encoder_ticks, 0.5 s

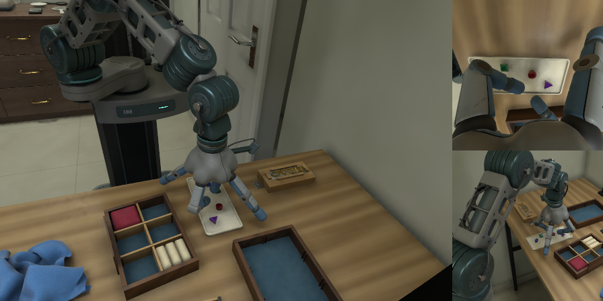R joints 47 -76 44 84 0 51 77, 570 104 23, 0 0 -100, 68 -73 0, 22, tips 0 -20 127, 124 0 139, 0 21 127, -124 0 138. Torso joints 563. Camera 1005 -77 512, -73 36 -59, 40 92 6
2578,1181,2553,3009,2048,2628,2921,22,0,-20,127,124,0,139,0,21,127,-124,0,138,563

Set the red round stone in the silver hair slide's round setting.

2541,1206,2576,2974,2048,2640,2898,22,0,-20,128,124,0,138,0,20,127,-124,0,138,563
